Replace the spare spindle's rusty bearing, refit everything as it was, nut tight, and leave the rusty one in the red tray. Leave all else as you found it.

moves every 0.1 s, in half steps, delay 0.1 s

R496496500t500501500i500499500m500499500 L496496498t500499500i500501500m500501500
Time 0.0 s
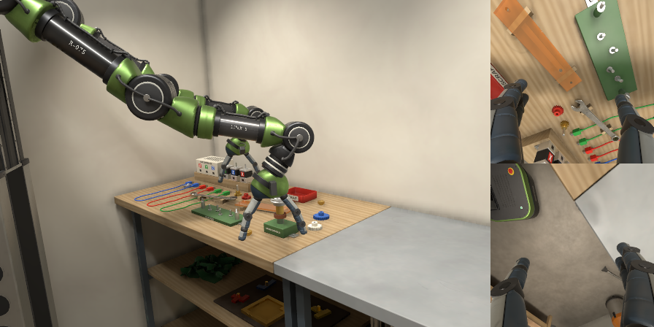C512 R510591487500600500599500515126t500425646i512574647m488574647e446505488 L489591632500600500401500485126t500575645i512426647m488426647e428503614

R498500498506494498500t500509500i500491500m500491500 L498500500496508496500t500491500i500509500m500509500
R500504496513482491500t500512500i500488500m500488500 L504504502491520489500t500488500i500512500m500512500
R502508492523468485500t500511499i500489499m500489499 L508508505485536479500t500489500i500511500m500511500
R501510488531454480500t500510499i500490499m500490499 L512512507478550473500t500489500i500511500m500511500
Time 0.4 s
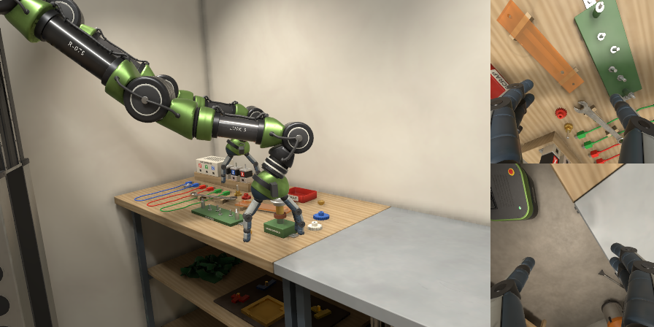C512 R511591487502600505598497522111t500435646i512563647m488563647e445506487 L491591632504600496400503492111t500565646i512436647m488436647e428503614

R501508486535444476500t500511500i500489500m500489500 L515510509478560469500t500489500i500511500m500511500
R499504488532438474500t500512500i500488500m500488500 L514510507480566469500t500489500i500511500m500511500
R497502488528436474500t500512500i500488500m500488500 L512508507486568469500t500489500i500511500m500511500
R497498490524436474500t500512500i500488500m500488500 L510506507490570471500t500489500i500511500m500511500
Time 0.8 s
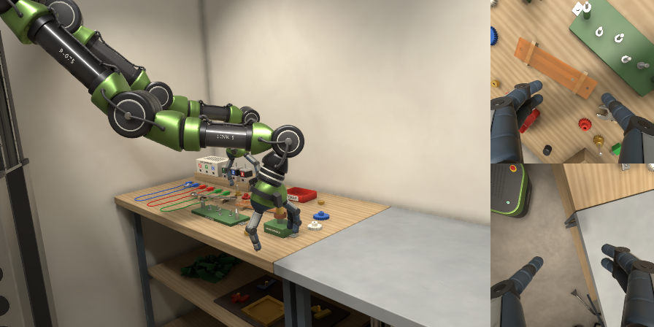C512 R512593485511595528583476551083t500449645i512550647m488550647e437514483 L494594633517596479406523527085t500552646i512449647m488449647e422509615

R495498490520434473500t500512500i500488500m500488500 L508506507494572472500t500489500i500511500m500511500
R494496492518432473500t500512500i500488500m500488500 L508504505498574474500t500489500i500512500m500512500
R494496492512432471500t500512500i500488500m500488500 L506504504503574476500t500489500i500512500m500512500
R492496493508432471500t500512500i500488500m500488500 L506502502507574478500t500488500i500512500m500512500
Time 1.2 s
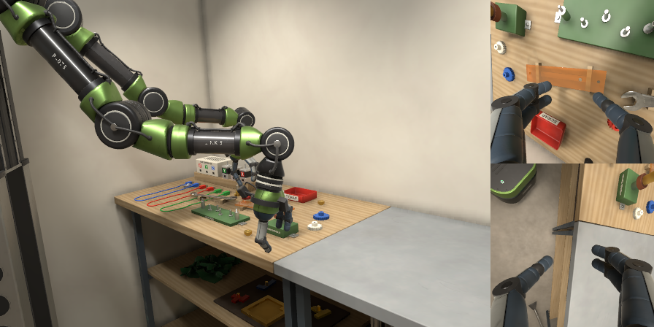C512 R512593484510589545551457574054t500464646i512535647m488535647e430519481 L496595634521592467432538563058t500538646i512463647m488463647e417513615

R489498491504430472500t500512500i500488500m500488500 L504504500509574479500t500494499i500504499m500504499
R489500489500430472500t500506499i500496499m500496499 L502504498511574481500t500481494i500515496m500515496
R487502487496430472500t500518494i500486496m500486496 L502504498513574483500t500495499i500504499m500504499
R483504485492430474500t500504499i500497499m500497499 L500504496515572485500t500485495i500512497m500512497
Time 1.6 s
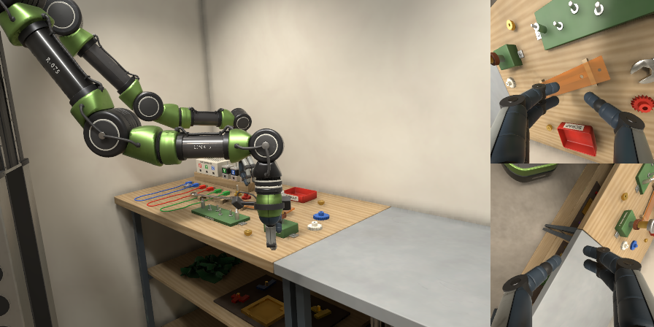C512 R510593482504586551507449586031t500476645i512524646m488524646e424523480 L497596634516592463473540588029t500522643i512476645m488476645e413517613

R479506481488432475500t500514495i500488497m500488497 L498504494517572487500t500506503i500497502m500497502
R477510477482432475500t500495503i500504502m500504502 L493504490519574487500i500496502m500496502
R472510474478432475500t500493503i500504502m500504502 L493502488521574489500t500509503
R470510470475432478500 L489502487523572491500
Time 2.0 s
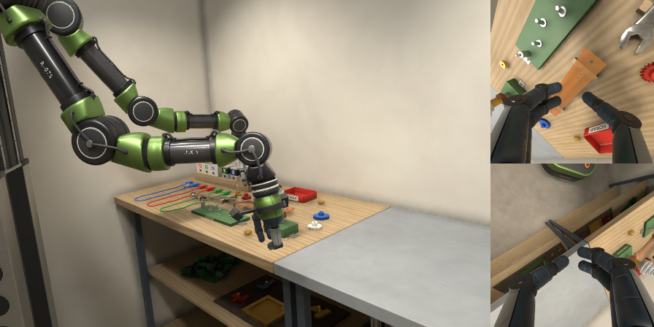C512 R507594479497590544462458583016t500484643i512518645m488518645e417526480 L497597633507594468519530593032t500525645i512476646m488476646e409520611

R466510466473434480500i500502501m500502501 L487502487523572491500
R462508462469436480500 L485500485526572492500
R459506458465438482500 L485498485528572492500
R459500454461440482500 L483496483530570492500
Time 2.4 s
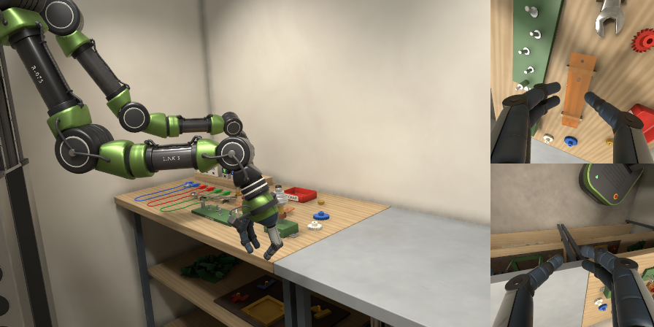C512 R501596472495596526427479565026t500478645i512521647m488521647e407531482 L495597631500598481560515579035t500527646i512474647m488474647e403525607

R463496458463448484500 L483494485528562494500
R470494466467458488500 L485492489524550495500
R481494477478472493500 L492494493516532497500
R489496489488486497500 L494498498508516498500
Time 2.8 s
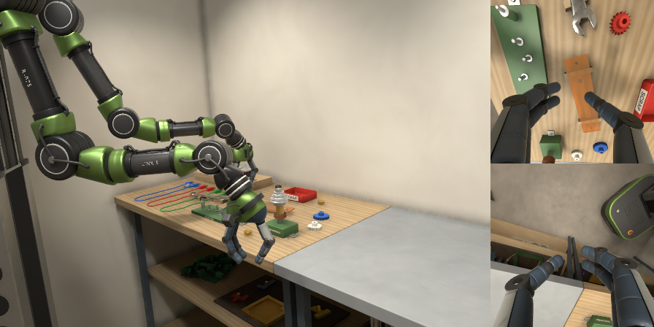C512 R495596464499600503409498542026t500478645i512521647m488521647e395534483 L493596629500600498585501553035t500527646i512474647m488474647e395529603

hold
hold
L498498500
hold
